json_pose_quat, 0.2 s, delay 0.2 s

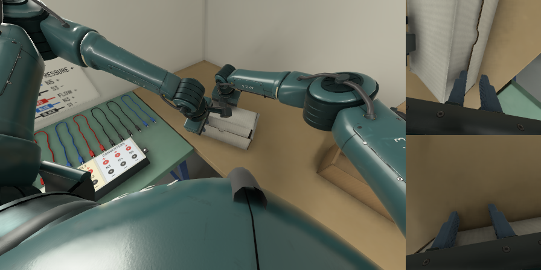R 626 33 31, 37 -7 -93, -19 -98 0, 50. L 436 95 86, 42 -8 -91, -89 17 -42, 22. Base. Head 14 52. Camera 101 18 460, 60 15 -78, 24 -97 0
{"right": {"position": [0.626, 0.033, 0.031], "rotation": [0.017, 0.977, -0.091, 0.190], "gripper": 0.050}, "left": {"position": [0.436, 0.095, 0.086], "rotation": [0.140, -0.621, 0.753, -0.167], "gripper": 0.022}, "base": [0.000, 0.000, 0.000], "head": [0.242, 0.900]}

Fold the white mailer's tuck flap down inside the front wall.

{"right": {"position": [0.627, 0.031, 0.041], "rotation": [0.018, 0.983, -0.095, 0.157], "gripper": 0.022}, "left": {"position": [0.425, 0.083, 0.121], "rotation": [0.109, -0.627, 0.761, -0.125]}}
